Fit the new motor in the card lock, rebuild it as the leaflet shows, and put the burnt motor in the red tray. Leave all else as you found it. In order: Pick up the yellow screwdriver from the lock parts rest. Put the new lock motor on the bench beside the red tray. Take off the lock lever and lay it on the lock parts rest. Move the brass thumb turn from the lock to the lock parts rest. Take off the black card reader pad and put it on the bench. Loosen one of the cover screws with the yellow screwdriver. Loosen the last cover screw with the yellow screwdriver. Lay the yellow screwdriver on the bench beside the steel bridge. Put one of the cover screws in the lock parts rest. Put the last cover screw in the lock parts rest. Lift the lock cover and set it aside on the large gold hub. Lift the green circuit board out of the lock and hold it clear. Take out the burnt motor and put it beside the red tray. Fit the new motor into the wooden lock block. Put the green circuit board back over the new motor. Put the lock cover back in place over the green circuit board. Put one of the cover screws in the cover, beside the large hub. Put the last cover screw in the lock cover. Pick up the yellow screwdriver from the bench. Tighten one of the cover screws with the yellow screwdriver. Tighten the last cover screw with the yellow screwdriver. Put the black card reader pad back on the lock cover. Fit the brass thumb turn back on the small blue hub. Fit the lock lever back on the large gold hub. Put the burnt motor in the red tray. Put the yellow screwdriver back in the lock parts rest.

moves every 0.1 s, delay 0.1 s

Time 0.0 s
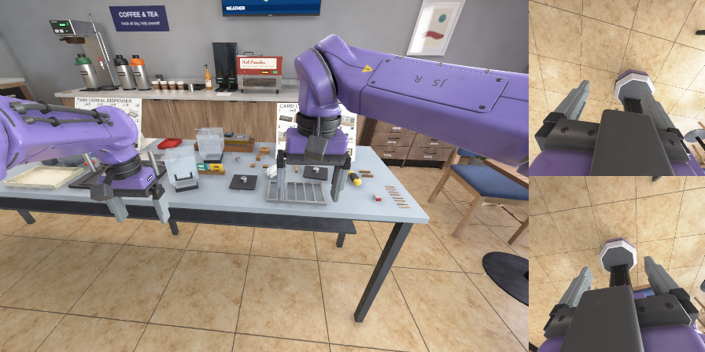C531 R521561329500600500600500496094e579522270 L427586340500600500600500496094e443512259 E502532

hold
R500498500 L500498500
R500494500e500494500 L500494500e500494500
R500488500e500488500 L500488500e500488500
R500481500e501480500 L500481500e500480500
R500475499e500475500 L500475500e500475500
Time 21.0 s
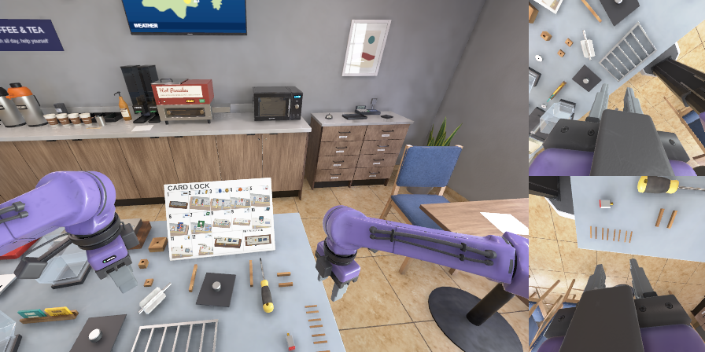C531 R538634326501600499449501586046e606567284 L429602310500600500567500425029e371563251 E502532

R448542527501450501500e453535534
R447542527501451501500e451537530
R447542526500451501500e448538525
R448542526501451501500e446539520
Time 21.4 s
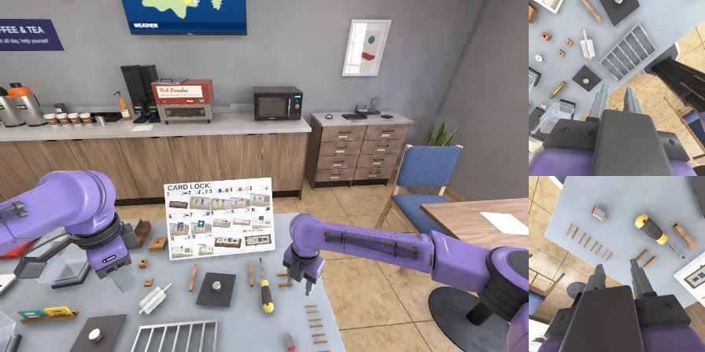C531 R521647334501600499412501547046e590578295 L429602310500600500567500425029e371563251 E502532

R450540525501452501500e445538515
R454537523501456501500
R466533517501468501500
R479527511501480501500
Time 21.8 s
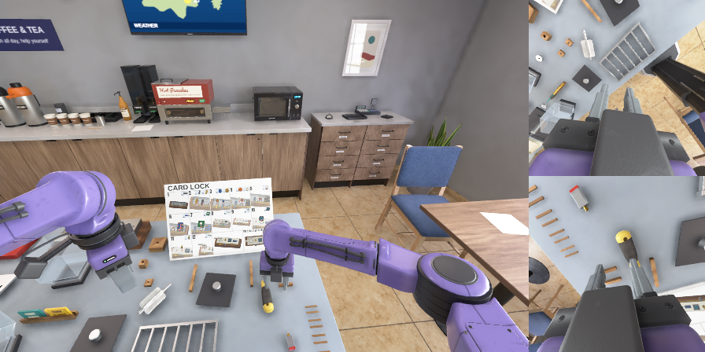C531 R505660342501600499400501497046e573589298 L429602310500600500567500425029e371563251 E502532

R490518506501490501500
hold
hold
hold
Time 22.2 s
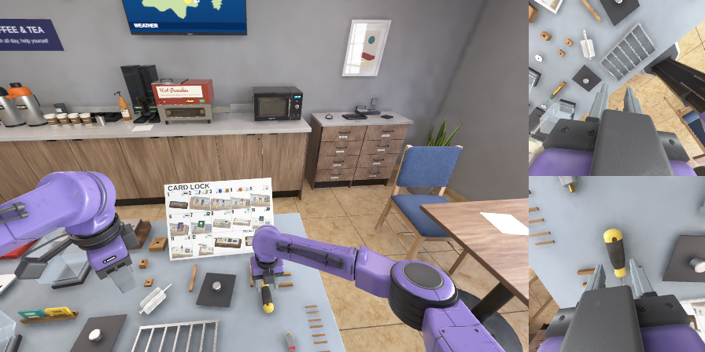C531 R502666344500600499401500485046e569592298 L429602310500600500567500425029e371563251 E502532

R500500500
hold
R500503501
R499509502501500500500
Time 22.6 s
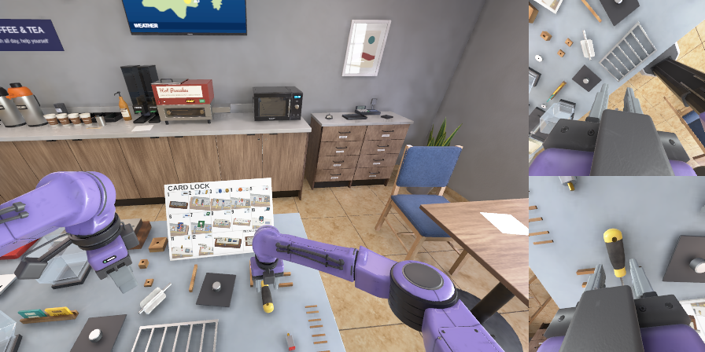C531 R502666344500600500401500484046e569592298 L429602310500600500567500425029e371563251 E502532

R498516502
R498522501e493514498
R499524501
R500524500
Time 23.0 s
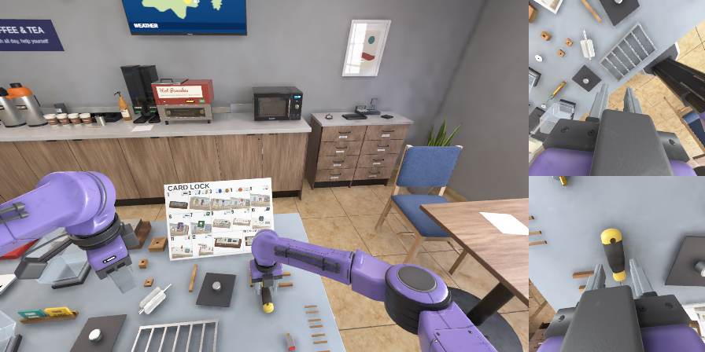C531 R501672345500600500401500484046e567595298 L429602310500600500567500425029e371563251 E502532

R500518500
R500511500
R500504500500500500460
R500501500500500500460
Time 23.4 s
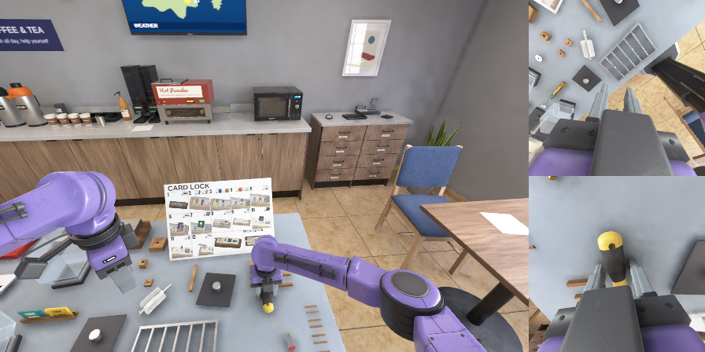C531 R501677345500600500401500484046e566598297 L429602310500600500567500425029e371563251 E502532

R500500500500500500460
R500500500500500500490
R500500500500500500490
R500500500500500500490
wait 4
R500495500
R500487500
R502474499500501500500 L504503500500499500500
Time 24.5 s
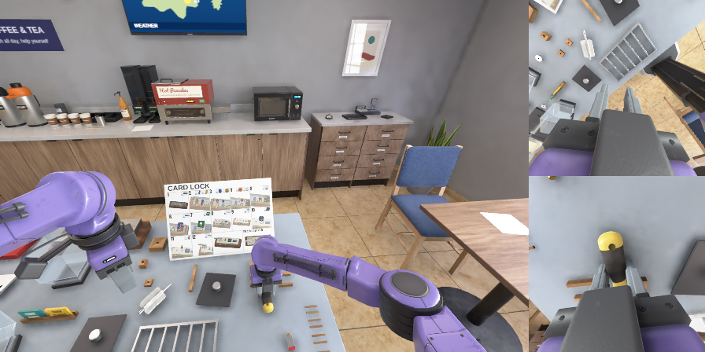C531 R501676345500600500401500484032e566598297 L429602310500600500567500425029e371563251 E502532

R505459497500503500500e514480504 L511507500500496500500
R514450492500509500500e527474502 L524516499500492500500
R528449485500518500500e540470499 L537524499500488500500
R541452479500526500500e552467493 L549532500500484500506
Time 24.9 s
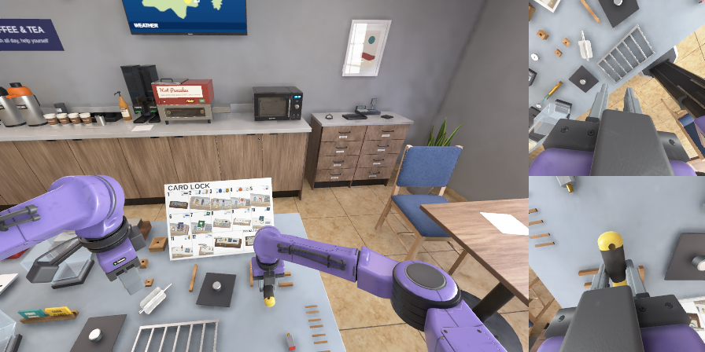C531 R503664344500600501401500490032e571592298 L433605310500600500570500429029e372562253 E502532

R549456475499531500500e557466487 L557537500500482500500
R552458472499533500500e557467482 L561540500500480500500
R553459471499534500500e555467477 L562542499501480500500
R552458471499534499500e552467473 L561542499501479499500
